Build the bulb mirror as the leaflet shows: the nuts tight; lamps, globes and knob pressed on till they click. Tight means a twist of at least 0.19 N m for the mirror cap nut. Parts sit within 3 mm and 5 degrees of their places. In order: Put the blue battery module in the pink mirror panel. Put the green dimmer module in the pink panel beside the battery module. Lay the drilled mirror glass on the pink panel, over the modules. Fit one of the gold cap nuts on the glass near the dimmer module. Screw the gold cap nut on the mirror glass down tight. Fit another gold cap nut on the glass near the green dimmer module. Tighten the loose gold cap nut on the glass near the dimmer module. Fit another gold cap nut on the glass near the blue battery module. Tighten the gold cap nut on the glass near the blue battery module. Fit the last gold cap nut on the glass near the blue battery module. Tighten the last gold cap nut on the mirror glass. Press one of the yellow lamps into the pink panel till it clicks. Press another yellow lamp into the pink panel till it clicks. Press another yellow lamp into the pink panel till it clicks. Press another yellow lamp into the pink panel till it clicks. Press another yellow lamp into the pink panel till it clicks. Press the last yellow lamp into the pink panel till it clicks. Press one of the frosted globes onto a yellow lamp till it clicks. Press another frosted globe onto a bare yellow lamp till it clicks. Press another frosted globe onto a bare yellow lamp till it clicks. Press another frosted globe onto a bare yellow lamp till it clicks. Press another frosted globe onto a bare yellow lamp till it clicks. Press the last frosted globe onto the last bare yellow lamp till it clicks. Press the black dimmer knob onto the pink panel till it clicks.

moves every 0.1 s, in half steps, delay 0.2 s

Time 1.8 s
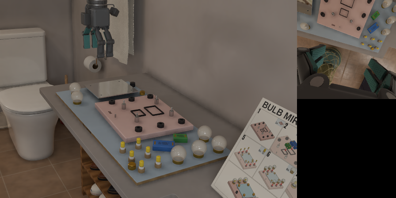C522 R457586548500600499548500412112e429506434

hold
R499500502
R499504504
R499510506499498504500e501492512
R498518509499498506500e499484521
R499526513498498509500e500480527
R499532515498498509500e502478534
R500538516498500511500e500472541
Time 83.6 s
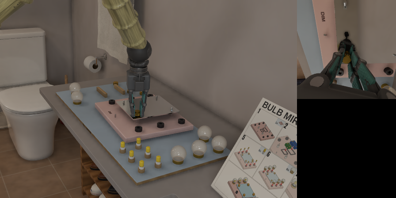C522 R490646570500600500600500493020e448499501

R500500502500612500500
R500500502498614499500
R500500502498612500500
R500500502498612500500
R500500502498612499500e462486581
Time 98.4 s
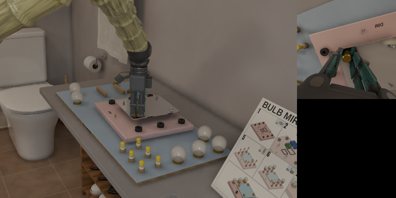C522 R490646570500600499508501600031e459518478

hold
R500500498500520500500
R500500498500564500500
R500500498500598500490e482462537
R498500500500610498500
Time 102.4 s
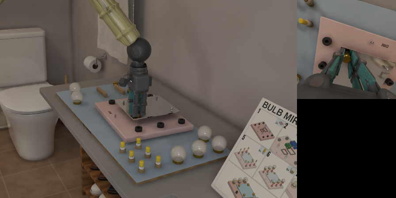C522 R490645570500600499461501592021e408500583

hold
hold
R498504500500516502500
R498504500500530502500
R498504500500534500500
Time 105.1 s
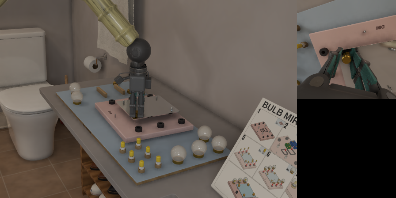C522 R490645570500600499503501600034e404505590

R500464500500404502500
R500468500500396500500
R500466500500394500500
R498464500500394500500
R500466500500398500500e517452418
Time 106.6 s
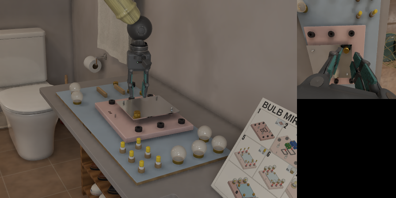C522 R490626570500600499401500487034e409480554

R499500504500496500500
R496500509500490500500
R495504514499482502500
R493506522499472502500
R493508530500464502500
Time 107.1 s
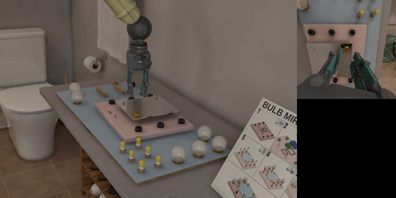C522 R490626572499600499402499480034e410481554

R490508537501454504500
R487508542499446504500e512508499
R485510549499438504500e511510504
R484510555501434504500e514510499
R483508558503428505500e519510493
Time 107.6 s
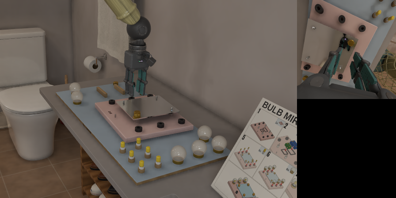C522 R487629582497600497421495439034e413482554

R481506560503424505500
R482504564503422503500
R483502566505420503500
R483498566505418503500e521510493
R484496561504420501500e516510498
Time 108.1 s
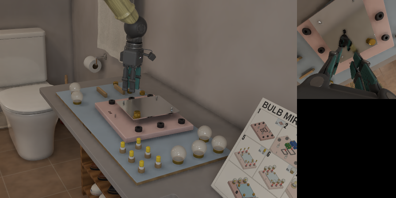C522 R482631599495600496481495402034e418485552

R484494563506422499500e518510496
R484492563506426499500e519510491
R487490557506430499500e519510491
R488488552504436499500e517510492
R489488548504442499500e515510494
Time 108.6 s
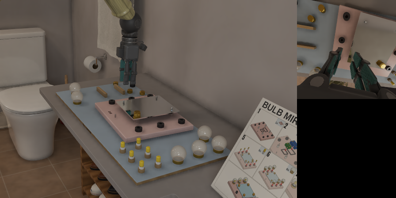C522 R479629615497600497549499413034e423488551

R490488544504448499500
R492488537504456499500
R495490530503464497500
R495492522503474497500
R495494515502482500500
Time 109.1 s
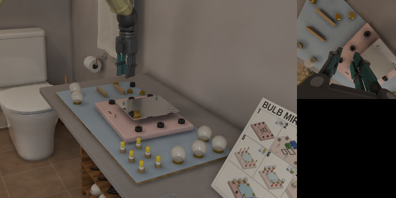C522 R476626626499600499583500444034e426490550

hold
R500500502500498500500
R500500500
hold
hold
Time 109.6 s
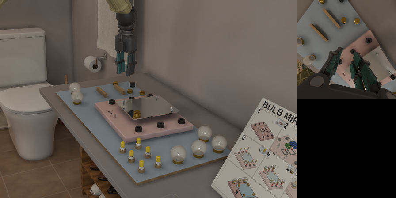C522 R476626628500600500587500451034e427491549

hold
hold
R500500498
hold
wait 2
R493508522500492500506
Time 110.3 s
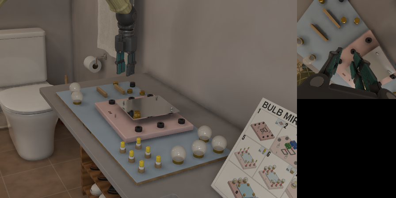C522 R476626628500600500587500451034e427491549

R488518546500484500500
R482530572500476500500
R480534587500470500500
R477538594500466500500
R474540597502464500500
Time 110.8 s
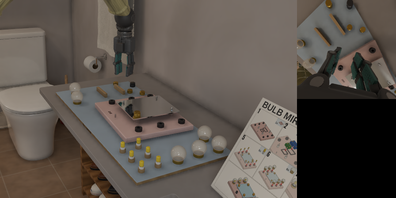C522 R473630639499600499593500463040e428495555

R474540599502466500500
R474538599501466498500
R475538601500464498500
R474538599500464500500
R476538588502468500500
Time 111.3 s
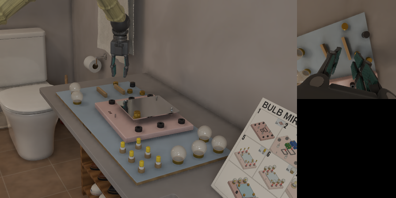C522 R466642668500600499600500498040e430515577

R481534575502474500500
R487530548502484500500
R495528522502492500500
R499516506
R500504500
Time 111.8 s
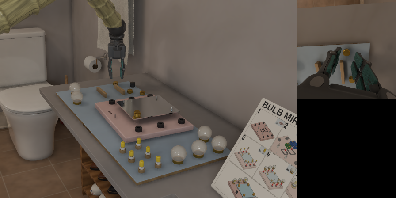C522 R462651684500600499598501518040e429529588

hold
hold
hold
hold
hold
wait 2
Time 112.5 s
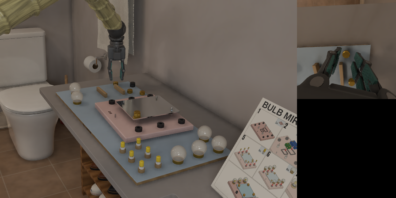C522 R462652685500600499598500519040e429529588

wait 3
R499516502
R495530503
R495536503
R498528500
R500514500
R500504500500500500473
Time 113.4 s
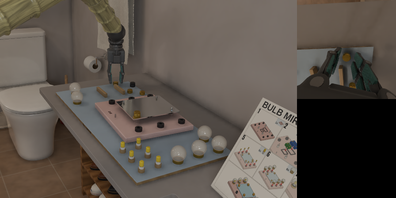C522 R461657685500600499598500519040e429533590

hold
hold
hold
R500496500
R500480498500498500500e504488489
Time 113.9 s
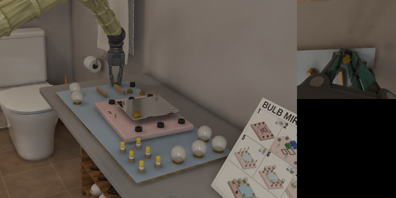C522 R461659685500600499598500519021e429534590

R500460492500492500490e506474480
R504450472500478500500e514462464
R509452451500460500500
R514466429500440500500
R516480414500426500500
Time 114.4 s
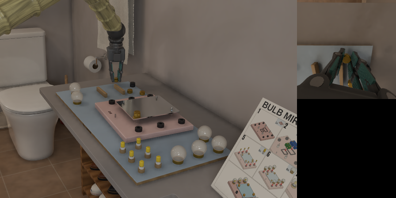C522 R462651681500600499595500530021e432526583

R515486406500420500500
R516486404498418500500
R517486406498418500500
R517488406498418500500e555494396
R517488406498418500500
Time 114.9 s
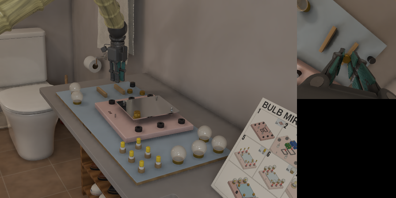C522 R466645658501600500554500584021e445518559

R518486403498418500500
R518486405499420502500
R517488406498420500500
R517488406500420500500
R517486406500418500500e531516388
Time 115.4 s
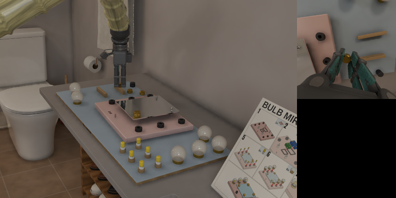C522 R470643635500600500488500599021e455517536

R517486406498418500500e528522386
R516488410498422500500e522522394
R512492421498430500500e515520408
R509496436498442500500e509518426
R507506459498464500500
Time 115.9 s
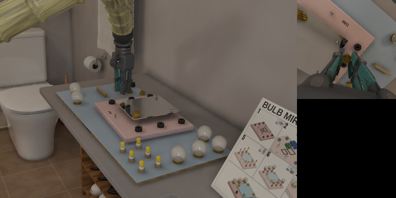C522 R475639607500600500420500560021e464522501

R504516481498484500500
R501514496
R500504500
hold
hold
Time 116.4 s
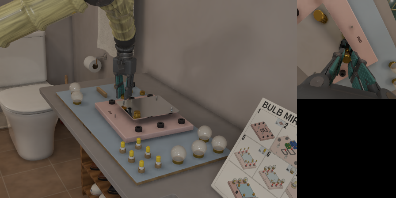C522 R476641600500600499408500540021e465525496

hold
R499500502
hold
hold
hold
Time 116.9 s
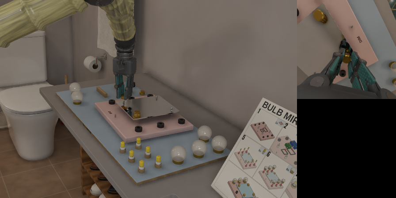C522 R476641600500600499408500540021e465525496

R500504500
R498510500500498500500
R498514500
R500514500
R500514500
R500514500
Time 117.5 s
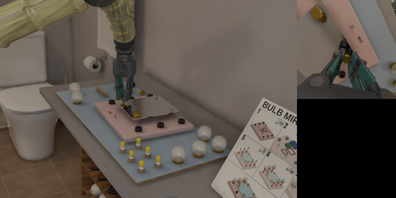C522 R476644600500600499408500539021e465526497

hold
R500504502
hold
hold
R500504500502516500500
R502504500502536500500e497494503
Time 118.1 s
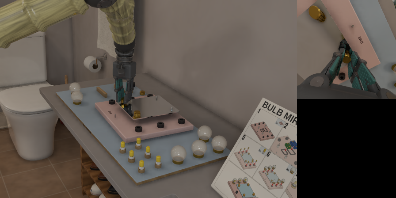C522 R476645600500600499408500539020e465526497

R500504500500568500500
R500504500500596500500e487472522
R502504500500608500500
R502504500500612500500e480464529
R500504500500614500500
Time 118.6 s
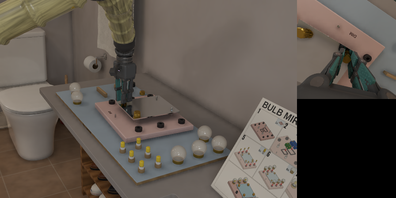C522 R476645600500600500451500587020e462520501

R500504500500612500500
R500504500500612500500e471458542
R500504500498612500500
R500504500498612500500
R500504502500612500500e462458556
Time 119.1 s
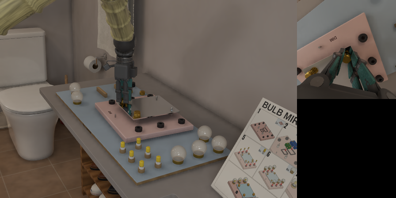C522 R476645599500600500541500591020e457511508

R499504502498614500500
R499504502498612500500
R499506502498612500500e454462566
R499506502498614499500
R499506502498612500500
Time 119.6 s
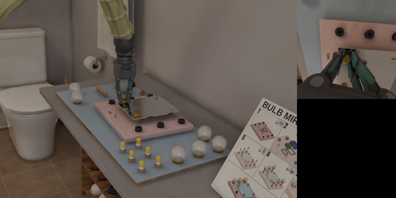C522 R476645599499600500600501502020e444498525

R499506502500612500500
R499506502500612500500e451480569
R499506502498612500500
R499506502498612500500
R499506502498612500500
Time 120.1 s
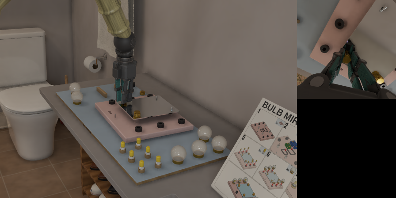C522 R476645599500600500554500416020e431491543

R499506502500612500500e453496569
R499506502500614500500
R499506502498612500500
R497506503498612500500
R497508503498612500500e451512569
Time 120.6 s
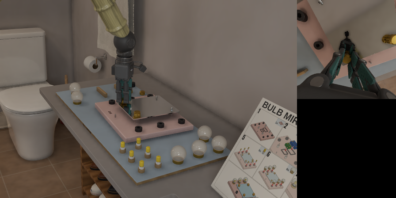C522 R476645599500600500456500410020e417489561

R498508500498612500500
R497508503498612500500
R497508503498612500500
R497508503498612500500
R497508503500610500500e455532562
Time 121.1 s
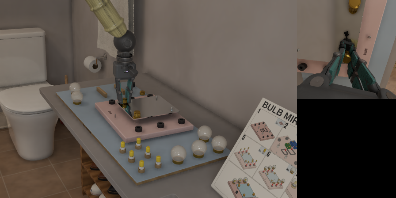C522 R476645599500600500400500492020e404493578

R497508503500604500500e474522539
R497508503498598500500e492512516
R499508502500594500500e501506504
R499508502500594500500e501506504
R497508503500582500500e498506509
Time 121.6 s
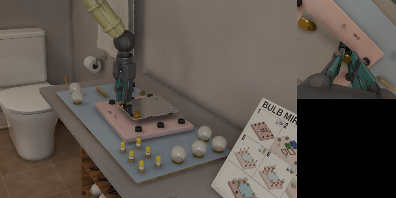C522 R476645599500600499434501575020e397497586

R497508503500548500500e499506506
Re501506506
R498508500500504502500
hold
hold
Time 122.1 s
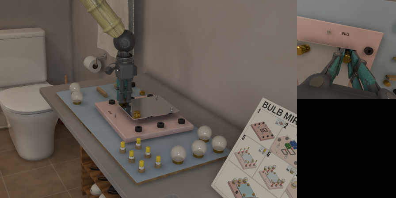C522 R476645599500600499468501595020e397497587

R498508500500500500512
hold
hold
hold
R498498500500486500500
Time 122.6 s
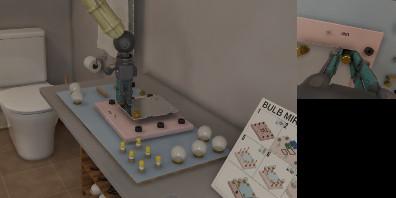C522 R476646599500600499468501595033e397498587

R498498500500444500500
R500498500500406500500
R500498500500390500500
R500500502500386500500
R499500502500386502500e559480426
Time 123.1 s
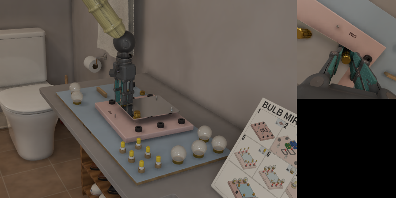C522 R476646599500600499428501569033e401495582

R500498500500388502500
R501498498502388500500
R500498500502388500500
R499500502500390500500e554498432
R500500500500390500500
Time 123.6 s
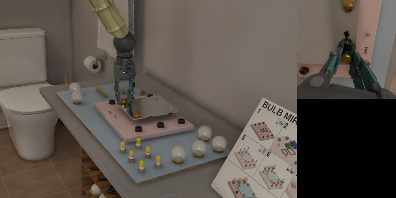C522 R476646600500600500408500461032e418490560

R501500498500388500500
R500498498500388500500
R500498500500388500500e553514430
R500500500500388500500
R500500500500388500500
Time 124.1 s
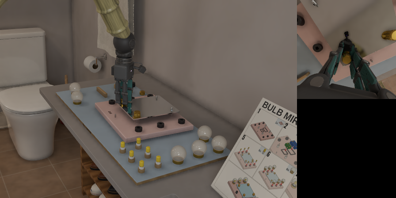C522 R476646600500600499487499401033e432491542

R498500500500388500500e554528432
R498498500500388500500
R500500500500388500500
R502500500500390500500e548542435
R500500500500388500500
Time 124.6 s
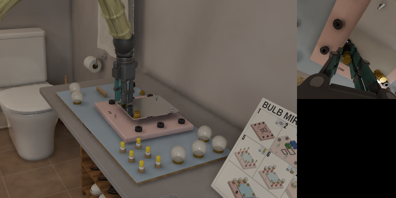C522 R476646600500600500579500439033e445499525

R500500500500388500500e545546440
R500498500500388500500
R500500498500388500500e537548448
R498500500500386500500
R498500500500388500500e531548460
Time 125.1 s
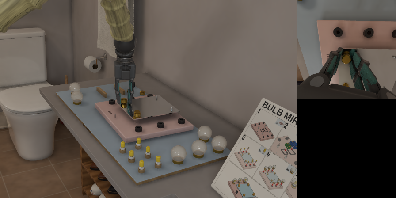C522 R476646599500600499592500538032e457511509

R500498502500390500500
R500500498500390500500
R500500500500390500500e522540470
R498500500500392500500
R500500500500400500500e517536475
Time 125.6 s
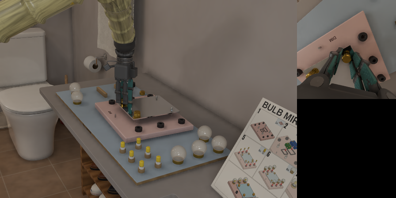C522 R476646599500600499525501597033e462520501

R498500500500438500500
R498500500500476500500
hold
hold
R500500500500502500481
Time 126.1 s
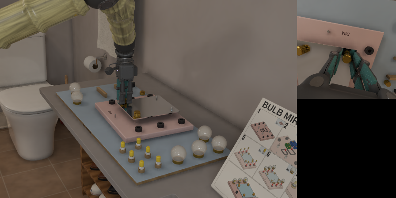C522 R476646600500600499467501594032e466527497

hold
hold
hold
R501498498500508500500
R502498500500544500492
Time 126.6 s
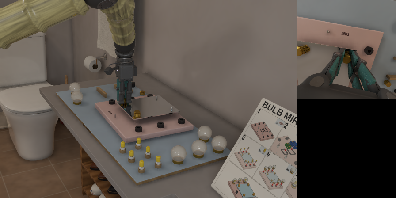C522 R476646600500600499468501595021e466527497

R500498500500584500500e487474515
R500498500500604500500
R500498500500608500500e481462525
R500498500500610498500
R500498500500614498500e475458535
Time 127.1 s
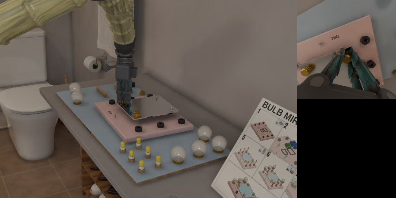C522 R476646599499600500528501596020e463522500

R500498502500614500500
R500500502500614500500
R500500502498612500500e465452552
R500500502498612500500
R500500502500612498500e460454555
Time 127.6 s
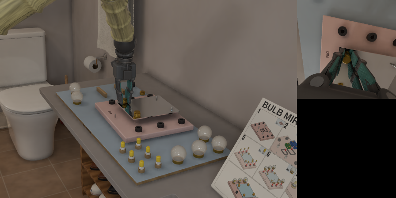C522 R476646599499600500597501524020e457511509

R499500502500614498500
R499500502498612500500
R499500502498612500500
R499500502498614500500e450466567
R499500502500612500500
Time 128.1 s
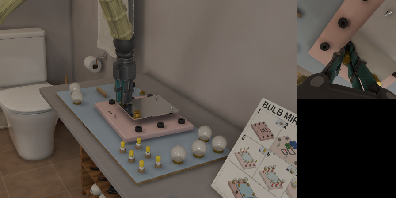C522 R476646599499600500562500421020e443497527

R499500502500612500500
R499500502498612500500e447478572
R499500502498612500500
R499500502498612500500e449488570
R499500502498612500500
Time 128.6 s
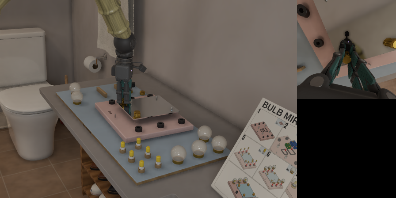C522 R476646599500600500463500407020e430491545

R499502502498612500500
R499502502498612500500e449500570
R499502502498612500500
R499502502498612500500
R497502503498612500500e447514570
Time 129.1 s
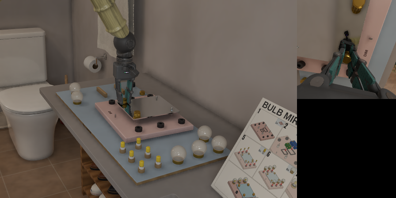C522 R476646599500600500401500486020e416490563

R497502503498612500500
R497502503498610500500
R497502503498612500500e447526570
R497502503498608500500
R497502503498574500500
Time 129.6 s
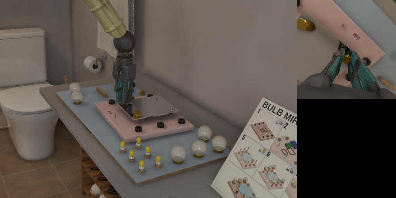C522 R476645599500600500438500579020e402494580

R497502503498532500500
hold
hold
R497502503500498500512
hold
